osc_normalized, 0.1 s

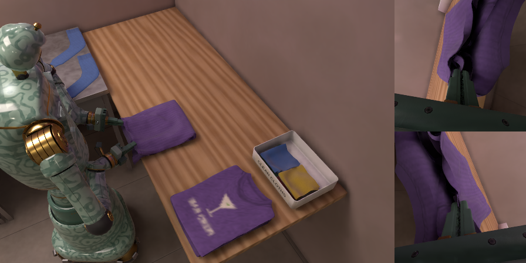R 337 -55 841, 89 40 -21, 30 -17 94, 3. L 332 105 842, 87 -41 -28, -31 -1 -95, 3. Base. Camera 221 -997 1984, 28 58 -77, 89 -46 -3

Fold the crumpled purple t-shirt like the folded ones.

[-0.001, -0.003, -0.002, 0.000, 0.000, 0.000, 1.00, -0.002, -0.001, -0.003, 0.000, 0.000, 0.000, 0.92, 0.000, 0.000, 0.000]
